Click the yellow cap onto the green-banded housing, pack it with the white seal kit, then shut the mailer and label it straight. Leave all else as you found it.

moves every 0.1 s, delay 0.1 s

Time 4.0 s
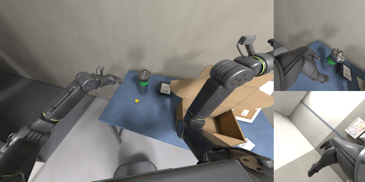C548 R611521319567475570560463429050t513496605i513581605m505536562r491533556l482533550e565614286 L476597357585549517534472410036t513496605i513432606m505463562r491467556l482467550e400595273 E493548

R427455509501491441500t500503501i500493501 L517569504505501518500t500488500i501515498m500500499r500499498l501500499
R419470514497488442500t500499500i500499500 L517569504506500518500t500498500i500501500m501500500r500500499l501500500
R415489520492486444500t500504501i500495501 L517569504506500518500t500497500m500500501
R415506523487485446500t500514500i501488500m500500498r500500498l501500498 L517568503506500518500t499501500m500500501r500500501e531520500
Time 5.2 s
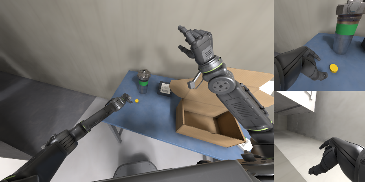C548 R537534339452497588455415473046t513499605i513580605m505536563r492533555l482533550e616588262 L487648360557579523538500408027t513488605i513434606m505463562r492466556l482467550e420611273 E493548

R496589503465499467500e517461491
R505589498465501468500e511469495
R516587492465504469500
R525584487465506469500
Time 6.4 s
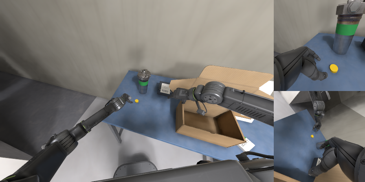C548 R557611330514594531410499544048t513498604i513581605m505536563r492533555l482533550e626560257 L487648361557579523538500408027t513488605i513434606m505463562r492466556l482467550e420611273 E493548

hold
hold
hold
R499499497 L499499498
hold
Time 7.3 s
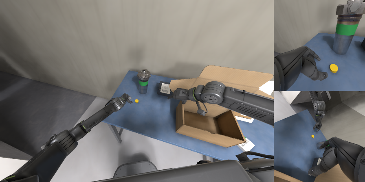C548 R557610330515594531410500543048t513498604i513581605m505536563r492533555l482533550e626559257 L487648360557579524538500408027t513488605i513434606m505463562r492466556l482467550e419611272 E493548

hold
L503502501
L508505503
L516510505
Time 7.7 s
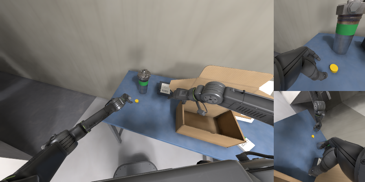C548 R557611330514594531410500543048t513498604i513581605m505536563r492533555l482533550e626559257 L487648361557579524538500408027t513488605i513434606m505463562r492466556l482467550e420611273 E493548

L522514507
L522516507
L518515507
L513514505
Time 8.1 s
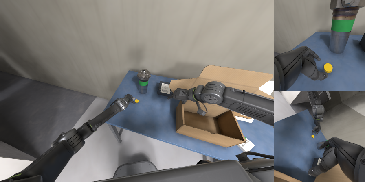C548 R557611330514594531410500543048t513498604i513581605m505536563r492533555l482533550e626559257 L494653363557579523538500408027t513488605i513433606m505463562r492466556l482467550e427612275 E493548

L510512503
L506509501
hold
hold
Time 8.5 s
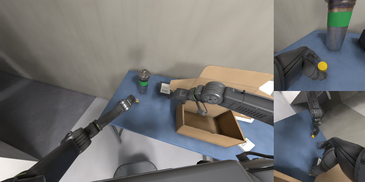C548 R557611330514594531410500543048t513498604i513581605m505536563r492533555l482533550e626560257 L498658365557579523538500408027t513488605i513433606m505463562r492466556l482467550e433613276 E493548

Lt500498500i500502500
Lt500493500i500507500
Lt500488500i500512500
Lt499488500i500512500
Lt499495499i500506499m500500499r500500499
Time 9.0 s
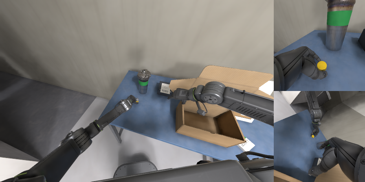C548 R557611330514594531410500543048t513498604i513581605m505536563r492533555l482533550e626560257 L498658365557579523538500408019t513483605i513439606m505463562r492466556l482467550e434613276 E493548

Lt500494498i501508498m500500497r500500497l500500498
Lt500495498i501506498
Li501504499m500500497
Lt500495499m500500497r500500498l500500498
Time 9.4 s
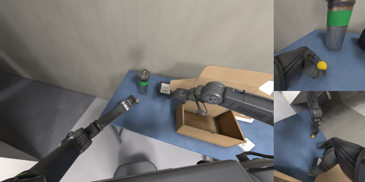C548 R557611330514594531410500543048t513498604i513581605m505536563r492533555l482533550e625560257 L498658365557579524538500408016t513481605i513442606m505463560r492466554l482467549e434613276 E493548

Lr500500498
hold
Li500505499m500500499r500499498l500499498
L499498499
L497490498
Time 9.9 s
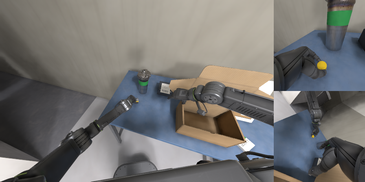C548 R557611330514594531410500543048t513498604i513581605m505536563r492533555l482533550e625560257 L498658365557579523538500408016t513481604i513441605m505463557r492466551l482466546e434613276 E493548

L493480496
L479473488e470496494
L463471478e454495486
L448471468t501494499i501507499m500500499e441493476
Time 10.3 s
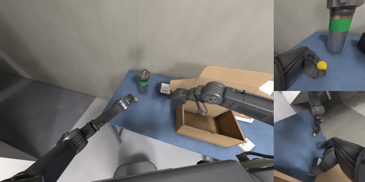C548 R557611330514594531410499543048t513498604i513581605m505536563r492533555l482533550e625559257 L494652363556579524539500408016t513481604i513441605m505463557r492465550l482466545e429612275 E493548

L440472463t501492498i501508498m500500498r500499499l500500499e436489469
L437472461t501491498i501509498r500499498l500499498e435483465
L436473460t501490498i501510497m500500498e436477462
L436472460t501489498i501511497m500499498r500499498e438470460
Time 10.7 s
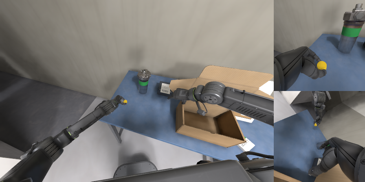C548 R557611330514594531410500543048t513498604i513581605m505536563r492533555l482533550e626559257 L474642350556579524539501408015t513480604i513442605m505463555r492465549l482466544e408609265 E493548

L436472460e441463457
L435472460e444454455
L436473460m500500499e449446453
L445476465
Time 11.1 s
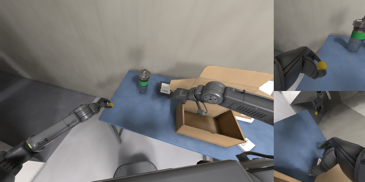C548 R557610330514594531410500543048t513498604i513581605m505536563r492533555l482533550e626559257 L451632337556579524539500408015t513480604i512442605m505462553r492464548l482465543e387597250 E493548

L456480472
L473487483
hold
Lt501490498i502508498l500500499
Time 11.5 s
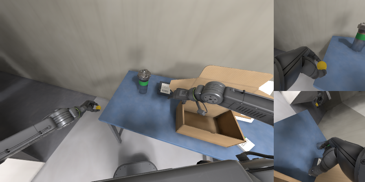C548 R557610330514594531410500543048t513498604i513581605m505536563r492533555l482533550e626560257 L437626328557579524539500408015t513480604i512443605m505462553r492464548l482465543e375581238 E493548

Lt500494499i501504499
Lt500496499m500500501l501500501
Li500504499m500500502r500501501
Lm500501503r500501502l501501502 E513494
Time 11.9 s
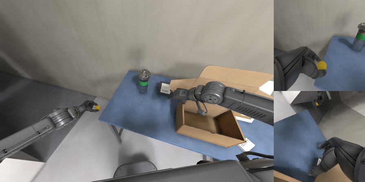C548 R557611330515594531410500543048t513498604i513581605m505536563r492533555l482533550e626560257 L436626328557579524538500408016t513480604i513441605m505462553r492464547l482465543e374580237 E493548

E541481
E576465
R500499499 E606452
E622445
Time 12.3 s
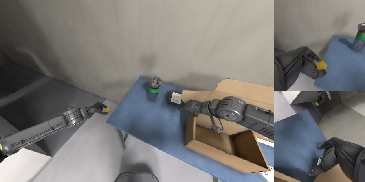C543 R575612316520594528420500559048t513498604i513581605m505536563r492533555l482533550e629561232 L456627337560579513520500402016t513481604i513442605m505463555r492465549l482466545e378581259 E504543

E620447
E599456
E564472
L499500499
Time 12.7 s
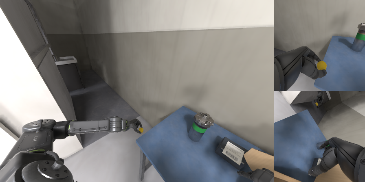C530 R606617270531594515456500590048t513498604i513581605m505536563r492533555l482533550e615566170 L510632343559579483473500404016t513481604i513442605m505463555r492465549l482466545e405586310 E531530

hold
hold
hold
hold
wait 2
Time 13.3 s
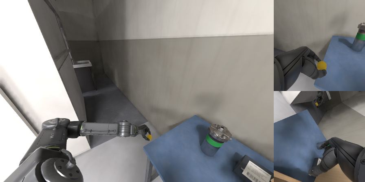C529 R609617262532594513463500593048t513498604i513581605m505536563r492533555l482533550e611567162 L519633342558579479466500406016t513481604i513442605m505463555r492465549l482466545e412587317 E535529

B500499494
B500498484
B501497471
B502496459
B502495448
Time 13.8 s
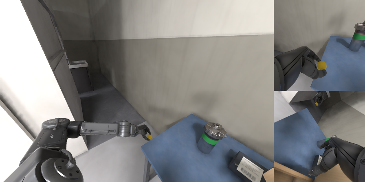C529 R609617262532594513463500593048t513498604i513581605m505536563r492533555l482533550e611567162 L519633342558579479466500406016t513481604i513442605m505463555r492465549l482466545e412586317 E535529

B501494439
B501493431
B502493426
B502492422
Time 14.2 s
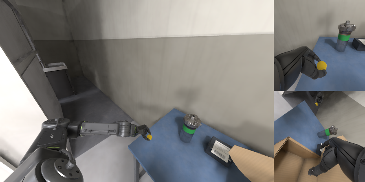C529 R609617262532594513463500593048t513498604i513581605m505536563r492533555l482533550e611567162 L519633342558579479466500406016t513481604i513442605m505463555r492465549l482466545e412586317 E535529

B502492421
B502492422
B502493425
B502493430
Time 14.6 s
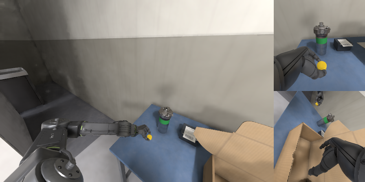C529 R609617262532594513463500593048t513498604i513581605m505536563r492533555l482533550e611567162 L519633342558579479466500406016t513481604i513442605m505463555r492465549l482466545e411586317 E535529

B502494437
B501494446
B501495456
B501497468
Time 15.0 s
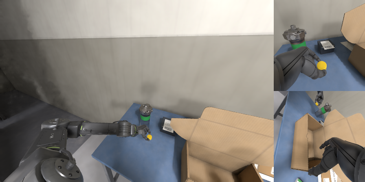C529 R609617262532594513463500593048t513498604i513581605m505536563r492533555l482533550e611567162 L519633342558579479466500406016t513481604i513442605m505463555r492465549l482466545e411586317 E535529

B501499481
hold
hold
hold
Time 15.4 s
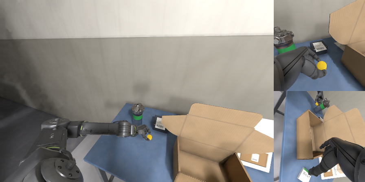C528 R609617262532594513463499593048t513498604i513581605m505536563r492533555l482533550e611567162 L519633342558579479466500406016t513481604i513442605m505463555r492465549l482466545e411587317 E535529

hold
hold
L497489506500497500500
L494478515500494500500
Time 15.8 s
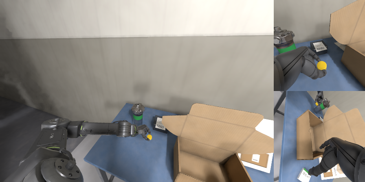C528 R609617262532594513463500593048t513498604i513581605m505536563r492533555l482533550e611567162 L519633342558579479466500406016t513481604i513442605m505463555r492465549l482466545e412586317 E535529

L491462527500491500500
L488452535500488500500
L487444541500486500500
L485444542500485500500
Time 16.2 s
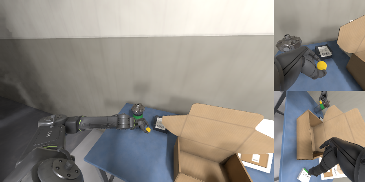C529 R609617262532594513463500593048t513498604i513581605m505536563r492533555l482533550e611567162 L516622350559579485475500403016t513481604i513442605m505463555r492465549l482466545e411581318 E535529

L483448543500486500500
L479453543501487500500t501495499l500500501
L475463545501488500500
L469473546501488500500m500500501
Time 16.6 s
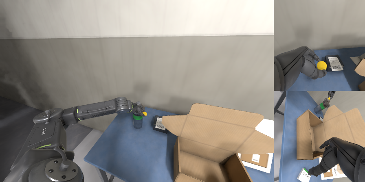C529 R609617262532594513463500593048t513498604i513581605m505536563r492533555l482533550e611567162 L511603366561579495492500400016t513481604i513442605m505463555r492465549l482466545e410575320 E535529

L462488547500490500500i501505499
L457499547500491500500
L460507540500494500500t500494499i501506499m500499499l500500499
L467507531501495500500t501492499i501508499r500500499
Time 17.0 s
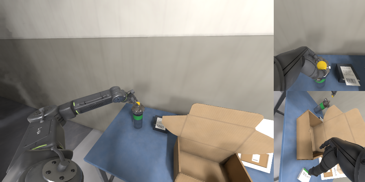C529 R609617262532594513463500593048t513498604i513581605m505536563r492533555l482533550e611567162 L499597384561579502505499400015t514480604i513441605m505463556r492465549l482466545e408571319 E535529

L480505518t501491498i501509498m500500498l500499498
Lt501490498i501510498m500500498r500499498
Lt500492498i501509498
Lt500496499i500505499
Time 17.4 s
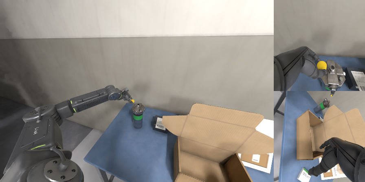C529 R609617262532594513463500593048t513498604i513581605m505536563r492533555l482533550e611567162 L490599392561579505509500400015t514480604i513442605m505463554r492465548l482465544e407570318 E535529

Li500504499m500500501r500500501l500500501
hold
Lm500500502r500501502
Ll501501501
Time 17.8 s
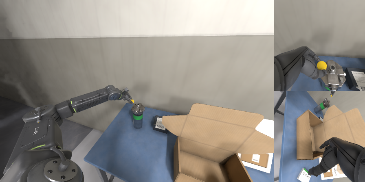C529 R609617262532594513463500593048t513498604i513581605m505536563r492533555l482533550e611567162 L490599392561579506509500400016t513480604i512441605m505463555r492464549l482465544e407570318 E535529

L501499498
hold
hold
hold
L505502500500500502500
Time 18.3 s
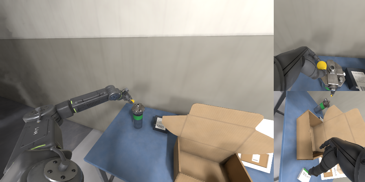C529 R609617262532594513463500593048t513498604i513581605m505536563r492533555l482533550e611567162 L490599392561579506509500400016t513480604i512441605m505463555r492465550l482466545e407570318 E535529

L512504500500500504500
L520508501499500507500
L526510502499500509500
L526510503499500509500e530517518
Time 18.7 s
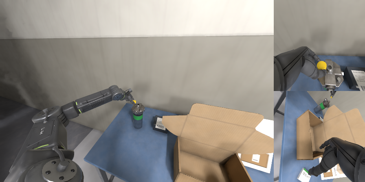C529 R609617262532594513463500593048t513498604i513581605m505536563r492533555l482533550e611567162 L495601393557582505509500400016t513480604i512441605m505463555r492465550l482466545e411574320 E535529

L523508502500500508500
L514507500
L507506499500499503500
L501506499
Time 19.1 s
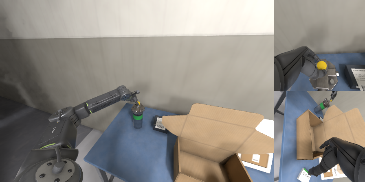C529 R609617262532594513463500593048t513498604i513581605m505536563r492533555l482533550e611567162 L502605393549587504509500400016t513480604i512441605m505463555r492465550l482466545e419579325 E535529

L499505499
L498504499501500499500
L497502499501500498500
L496501499500500497500
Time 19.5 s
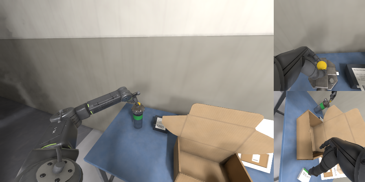C529 R609617262532594513463500593048t513498604i513581605m505536563r492533555l482533550e611567162 L502607393549587505510500400016t513480604i512441605m505463555r492465550l482466545e420580326 E535529

L495500498500500497500
L496501499500500495500
L498501499501500492500t499496499i501505499m500500501
L499502499501500491500
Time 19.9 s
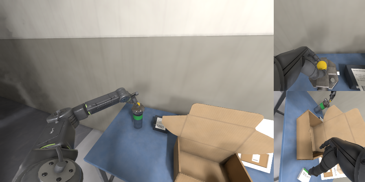C529 R609617262532594513463500593048t513498604i513581605m505536563r492533555l482533550e611567162 L501607393553585505510500400016t514480604i512441605m505463556r492465550l482466545e418579324 E535529

L499502499501500491500
L499502499501501493500
hold
L500500499
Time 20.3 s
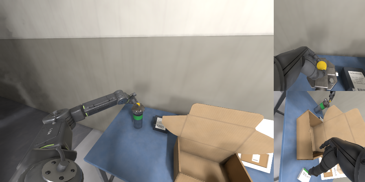C529 R609617262532594513463500593048t513498604i513581605m505536563r492533555l482533550e611567162 L501608393561579506509500400016t512481604i513442605m505463556r492465550l482466545e415579323 E535529

hold
hold
Lt501491498i501509498
L500500499t502486497i502514496m500500499r500500499
L499502499t502485497i502515496m500500498l500499499
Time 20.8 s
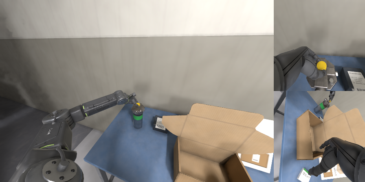C529 R609617262532594513463500593048t513498604i513581605m505536563r492533555l482533550e611567162 L501608393562578506509500400016t512480604i513442605m505463556r492465550l482466545e415579322 E535529

L499504499t502485497r499499498
L498506499i502515496m500500498l500499498
L498507498
L498508499t501482495i502518495m500499498
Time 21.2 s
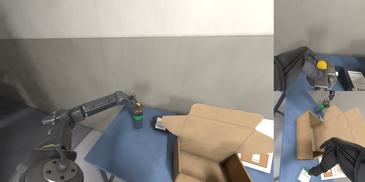C529 R609617262532594513463500593048t513498604i513581605m505536563r492533555l482533550e611567162 L501609393562578506509500400014t514479604i513442605m505463554r491464548l482465544e415579322 E535529

L498509499t500478493i503522493r500500499
L498509499t500475491i504525490
Lt500473489i505528488
Lt500470488i504531486
